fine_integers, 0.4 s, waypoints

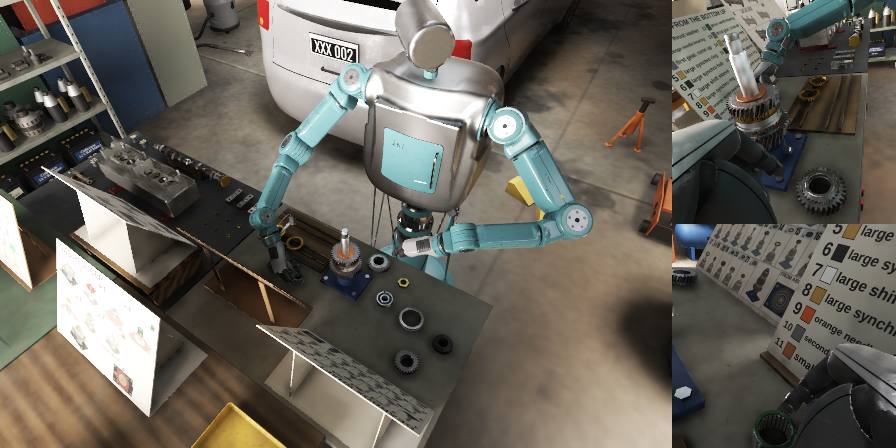R 538 -176 21, -24 44 -87, 87 49 0, 16, tips 15 25 124, 15 68 125, 7 44 69. L 333 122 132, -35 -30 -89, -64 77 0, 59, tips 15 5 125, 15 -95 127, 6 -44 74. Base. Camera 1075 396 1105, -54 -40 -74, -56 83 -4
53816,-17569,2094,-13530,-22982,-3590,1629,1462,2469,12401,1456,6833,12499,662,4362,6853,33325,12160,13169,9156,-25245,2242,5926,1543,484,12462,1528,-9516,12678,587,-4369,7391,0,0,0

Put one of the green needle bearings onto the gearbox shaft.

53823,-17578,3182,-13526,-22990,-3678,170,1733,4913,11675,1827,4542,11699,665,4365,6404,33334,12164,13166,9278,-25234,2219,5885,1550,519,12455,1527,-9791,12504,585,-4391,7389,3,-9,-2
